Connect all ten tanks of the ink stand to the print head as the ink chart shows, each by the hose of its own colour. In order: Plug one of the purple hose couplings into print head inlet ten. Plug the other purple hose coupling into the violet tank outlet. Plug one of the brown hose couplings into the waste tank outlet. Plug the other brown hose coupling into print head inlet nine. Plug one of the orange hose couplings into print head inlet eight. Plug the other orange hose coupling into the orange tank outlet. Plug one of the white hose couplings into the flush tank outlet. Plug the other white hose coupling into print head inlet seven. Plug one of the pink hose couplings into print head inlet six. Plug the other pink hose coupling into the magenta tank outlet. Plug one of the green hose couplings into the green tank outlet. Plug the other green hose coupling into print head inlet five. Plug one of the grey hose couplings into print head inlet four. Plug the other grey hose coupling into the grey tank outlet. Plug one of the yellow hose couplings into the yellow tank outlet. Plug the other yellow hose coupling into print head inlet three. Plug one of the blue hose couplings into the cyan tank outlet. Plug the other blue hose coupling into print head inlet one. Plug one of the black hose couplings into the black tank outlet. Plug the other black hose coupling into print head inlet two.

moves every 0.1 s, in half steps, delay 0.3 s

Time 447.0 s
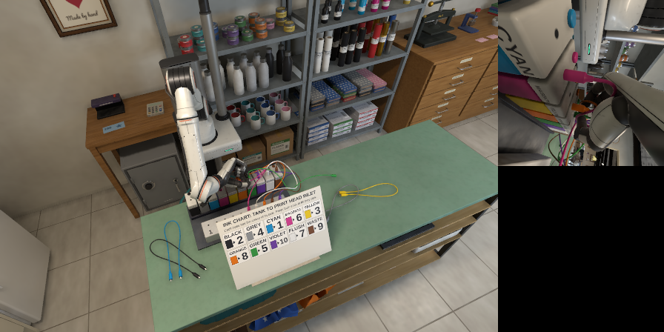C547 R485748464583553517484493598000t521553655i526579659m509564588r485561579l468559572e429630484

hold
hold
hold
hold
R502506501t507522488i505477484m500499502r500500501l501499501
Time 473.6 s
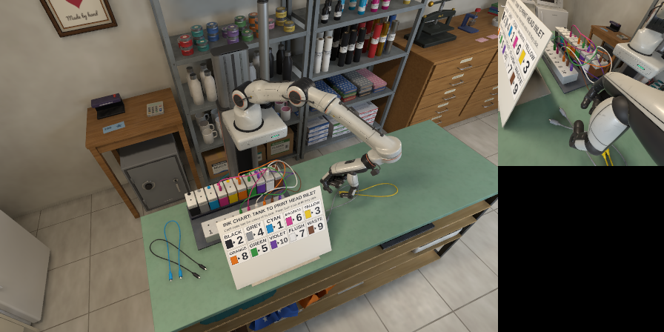C547 R578754436483593469414501551018t524539655i524594657m509562605r486557594l470555584e544664508

R496508500499500497500
hold
hold
hold
hold
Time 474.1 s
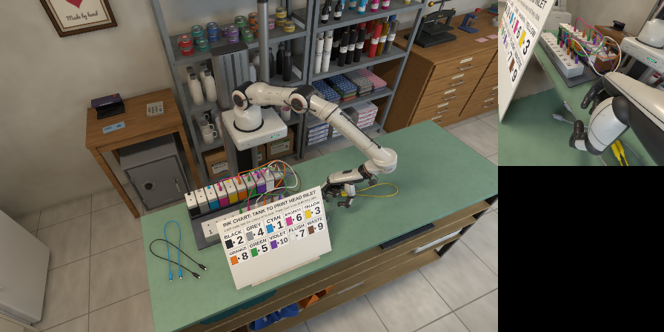C547 R577764434481593467413500550018t524539655i524594657m509562605r486557594l470555584e546672507

R494498501
hold
hold
hold
R485512482500494500500t500505500i500495499
R475528461500490500500t501506498i501494497m500500499r500500499l500500499
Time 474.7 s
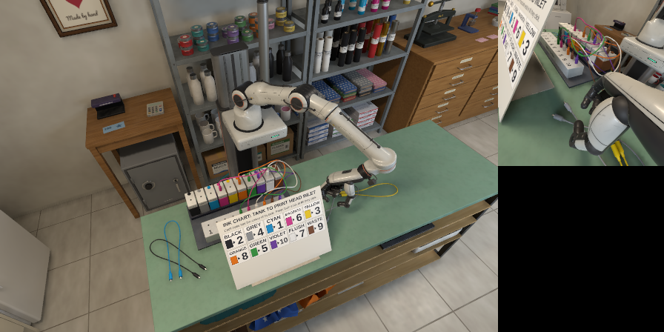C547 R576764434481593467413500550018t524539655i524594657m509562605r486557594l470555584e546671507

R470540453500488500500t500501500i500498500m499500501r499500500l500500501
R474540458498488499500t500500499i500498499m499500500l501500500
R482538472498492499500t501507497i502491497m500500497r500500497l500501498
R489532484498494499500t500502501i500499501m500500501r501500500l501500500
R494524494t501505499i501495499m500500499r500500499l500500499
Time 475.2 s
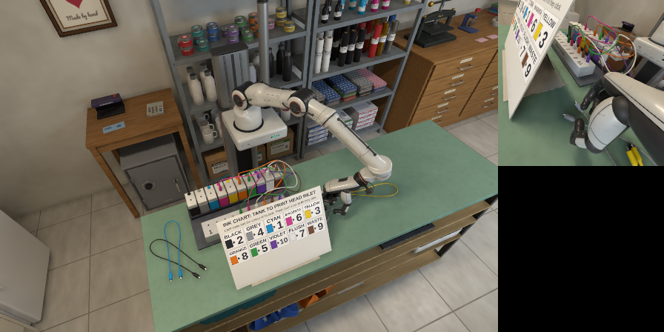C547 R572771426483593467410499543012t524543654i525590656m509562605r486557593l470555584e545674504

R499514497t500497502i499505502m500500503r500500502l500500502
R510504495l500500501
R518498490t499497502
R518498490
R515500491500500500500
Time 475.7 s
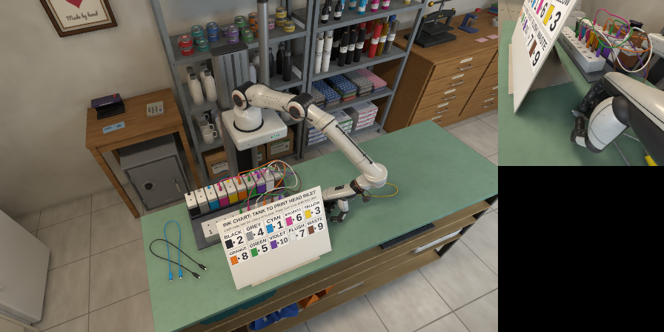C547 R570778422485593465408500540007t525547653i526587655m509562605r486557593l469556584e545679502

hold
hold
R493498503
R489500507
R489504507
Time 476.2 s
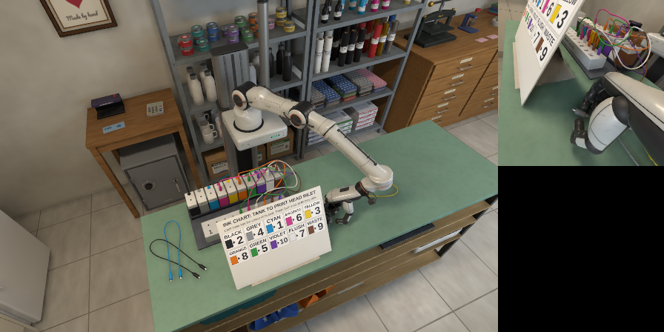C547 R575779420484593466409499540010t524544655i525589656m509562606r486557594l470555585e546688501

R490506505
hold
hold
hold
hold
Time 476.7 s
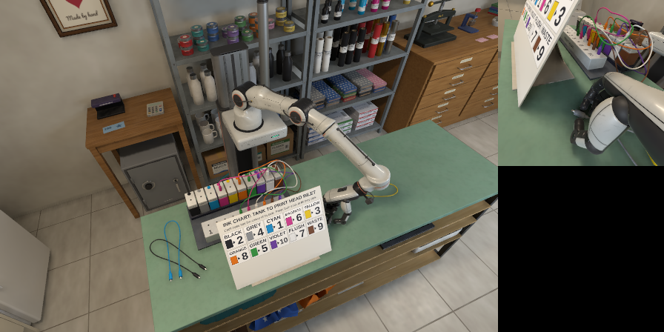C547 R573780421484593465408500540010t524544655i525589656m509562606r486557594l470555585e546685502

Rt500507500i500496501
hold
Ri500495500
Ri500494500
Rt500501500
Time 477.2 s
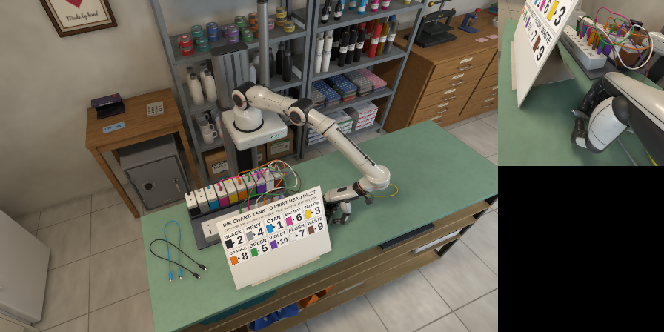C547 R573780421485593465408500540006t524548655i525588657m509562606r486557594l470555585e546685502

Rt500502500i501495500
Rt500499499i500499499
Rt501507496i502491495m500500497r500500498l501500498
Rt502516491i503483490m500499495r500500496l501500496
Rt503522488i504479487r500500496
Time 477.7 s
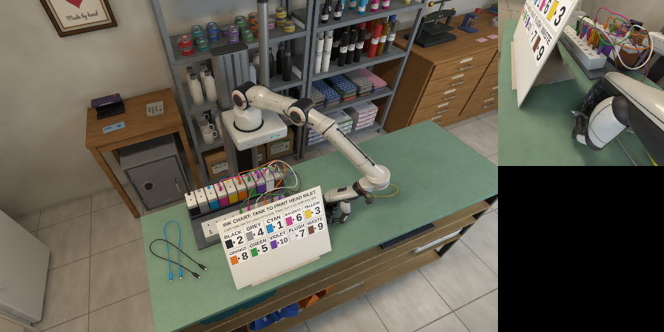C547 R573780421485593466409500540000t524552655i526582658m509562606r486557594l470555585e546685502

Rm500500495r500500496l501501496
R498500503t503519490i504482490m500500495r500500496l501501496
Rt502515493i502486493r500500496
Rt501510495i501490495m500500496r500501496l500501497
R497500501t502512494i503488494m500500496r500501496l500501497
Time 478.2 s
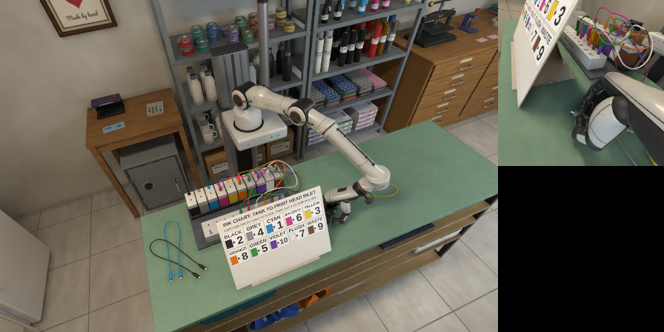C547 R573780421485593466409500540000t525553654i527580656m509561599r486557589l470556580e546685501

Rt502515492i502486492m500500496r500501496l500501497
Rt502517491i503484491m500500496r499501496l500501497
Rt503520489i503482489m500501497l500501497
Rt503522488i503480487r499502498l500501498
Rt503523487i504479487m500502498l500501499
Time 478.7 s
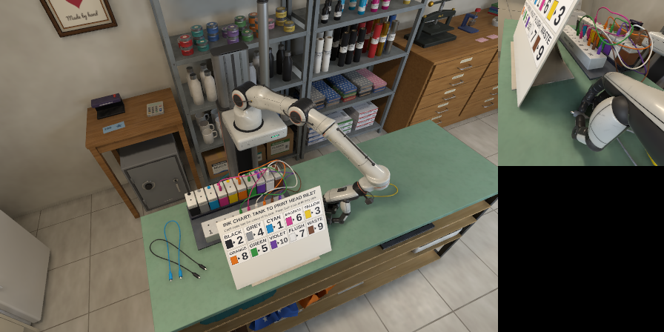C547 R573780421485593466408500540000t525552654i527580656m509561593r486558583l470558575e546685502

Rt504523487r500502499
Rt502512494i502489494m500501500r500501500
Rt500500499i499500501m500499501r500499500l500499500
Rt500499500i499501500
Rt500498500i499502500
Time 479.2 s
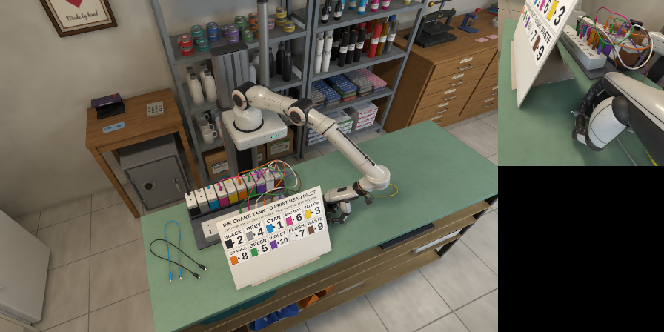C547 R573780421485593466408500540000t524553654i527579656m509564589r486560580l469559572e546685502

Rt500498500i500503500
Rt500497500i500503500
Rt500490500i499510500m500499506r500498503l501500503
Rt499485502i498513500m500499508r500499508l501499505
Rt499489501m500498510r500500507l501498509
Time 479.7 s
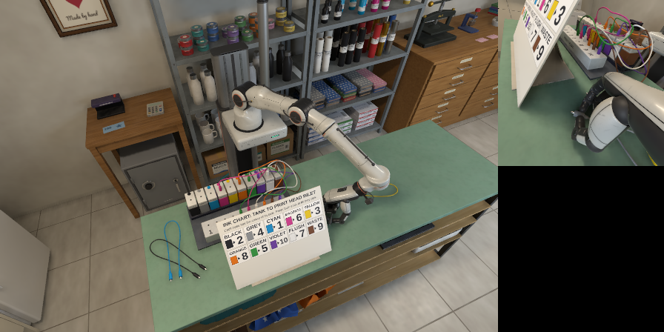C547 R573780421485593466408500540001t524550654i526582656m509563590r486559580l468558573e546685501

Rt500495500m500500509r500500505
Ri500501500r500500503l500500504
Rm500501504r500500503l501500502
Rr500500503l501500502
Rt500501500r500500503
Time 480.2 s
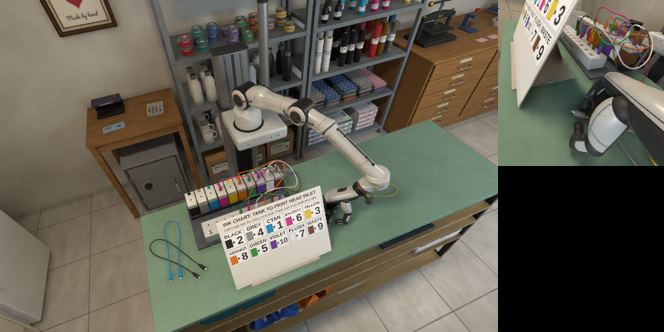C547 R573780421485593466408500540020t524537655i524596656m509561602r486557588l469556581e546685502

R497494501r500500503l500499502
R497488501
R496474502
R498458503l501500500
R499458502
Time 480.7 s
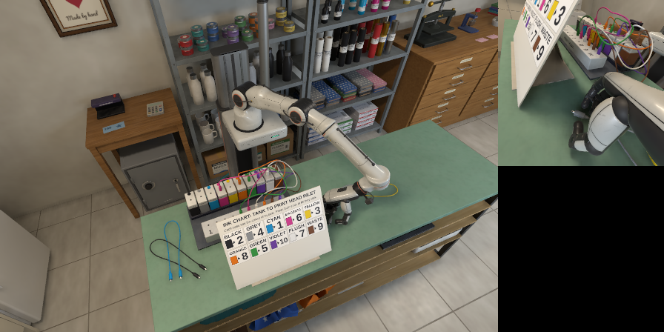C547 R573780421485593465408500540019t524538654i524595656m509561605r486557593l469556584e546685502

R496478502
hold
hold
hold
R500484512t500501500i500499500
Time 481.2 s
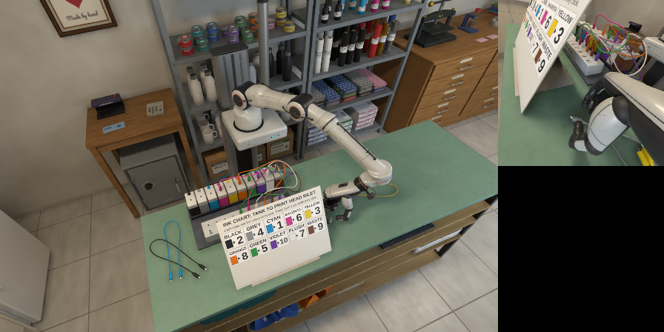C547 R573773421485593466408500540019t524538654i524595656m509561605r486557593l470556585e545679502

R503470525t500504499i500496499m500500498r500500498l500500498
R505460541t500501500i500499500m499500500r500499500l500499500
R505464550t500505499i501496499m500500498r500500498l500500498
R506476548t500499501i500501501m500500502r500500502l500500501
R505486541
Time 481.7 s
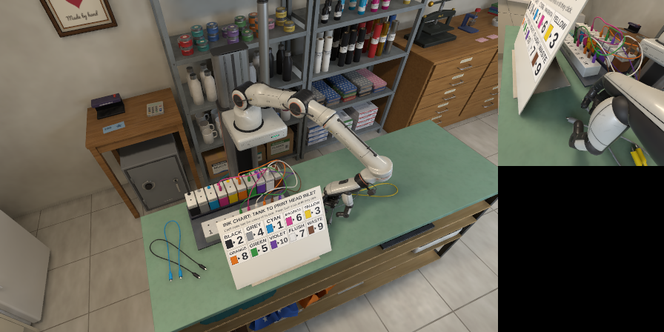C547 R573769425485593465408500540016t524540654i524593656m509561604r486557592l470556584e545675504

R500494526503502499500r500500502
Rt500499500
hold
hold
R494514480t500503500i500497500
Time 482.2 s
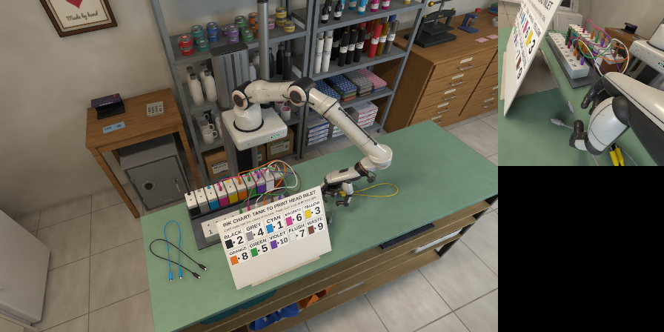C547 R575764434485593465409500540017t524540655i524594657m509561606r486557594l470555585e545665509

R489530458t500503499i500497499m500501499r500500499
R488542448t501508498i501493497m500500496r500501497l501500497
R490544452t500500499i500498499m500501500r499500500l501500500
R490542466t500504498i501495498m500500498r500500498l501500498
R493538481t500497502i500502502m500500503r500500502l500500502
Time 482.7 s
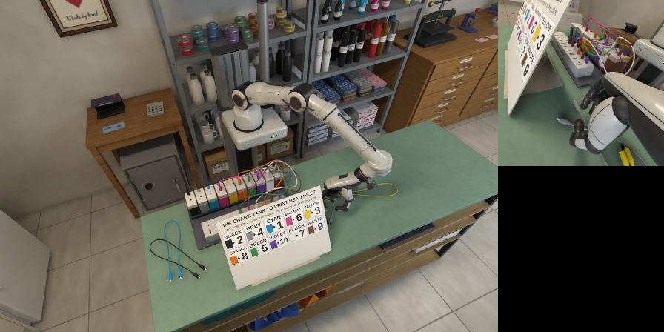C547 R574769428484593467409499541013t524542654i524592656m509562605r486557594l470555584e545670506

R498526492t500501500i500498500m500500501r500500501l500500501
R499514497t500498502i499502502m500500502
R497504501
hold
R499498502
